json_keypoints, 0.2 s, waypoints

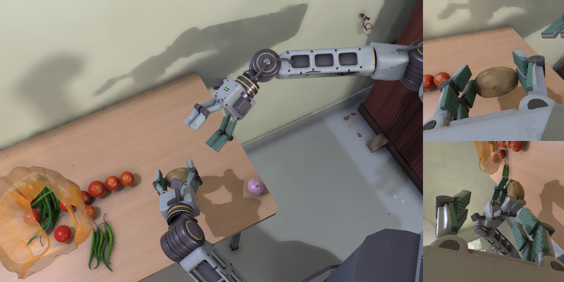R 648 -257 192, 41 86 -29, -57 -1 -82, 83. L 691 -167 108, 38 -80 -46, -80 -54 26, 74. Camera 458 270 1206, 14 -45 -88, -95 -31 0
{"right": {"points": [598.8, -361.0, 227.1, 677.7, -257.2, 234.2, 618.3, -257.7, 149.5]}, "left": {"points": [645.2, -71.4, 163.8, 653.5, -192.3, 120.3, 728.7, -142.1, 95.9]}}

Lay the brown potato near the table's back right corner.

{"right": {"points": [603.1, -351.6, 206.5, 687.4, -252.5, 219.2, 621.0, -240.0, 140.8]}, "left": {"points": [646.5, -59.1, 173.5, 663.8, -182.3, 146.8, 728.2, -137.7, 115.8]}}
